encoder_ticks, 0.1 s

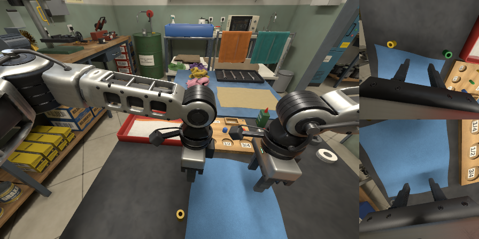R joints 121 56 -125 136 -85 72 -7, 309 -201 95, 1 0 -100, 99 -15 1, 49. L joints 97 10 -97 107 94 -82 -1, 334 -33 93, 1 0 -100, 99 -15 1, 47. Torso joints 373. Base. Head 0 39. Camera 126 0 437, 78 0 -63, 0 -100 0
3424,2686,627,3594,1083,2865,1964,49,3150,2158,941,3268,3117,1113,2031,47,373,0,0,2048,2048,2492

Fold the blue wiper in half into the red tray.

3403,2789,644,3647,1049,2920,1945,49,3146,2100,945,3258,3119,1115,2074,50,374,0,0,2048,2049,2492
